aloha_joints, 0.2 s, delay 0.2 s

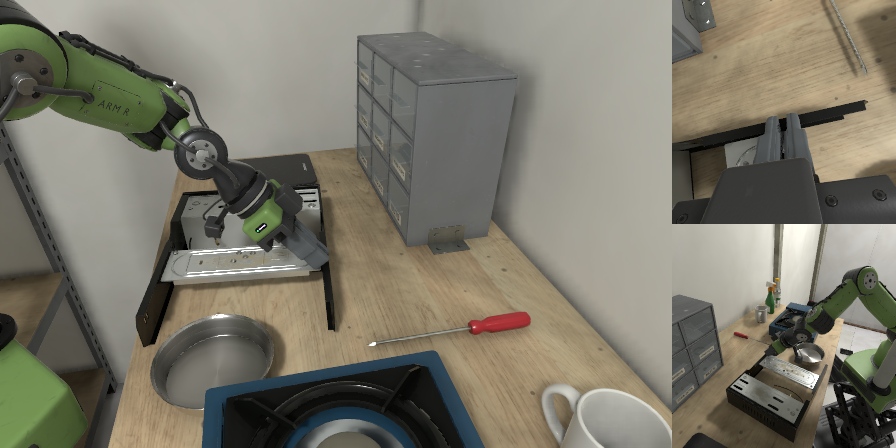R joints -65 47 32 94 50 4 24, 231 509 939, 52 37 -77, 58 -81 0, 7. Torso joints 192. Camera 563 84 1335, -48 69 -54, 83 56 -2
[-1.130, 0.818, 0.558, 1.648, 0.872, 0.064, 0.424, 0.08, 0.192]

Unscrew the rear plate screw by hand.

[-0.962, 0.751, 0.582, 1.796, 0.594, -0.063, 0.146, 0.00, 0.192]
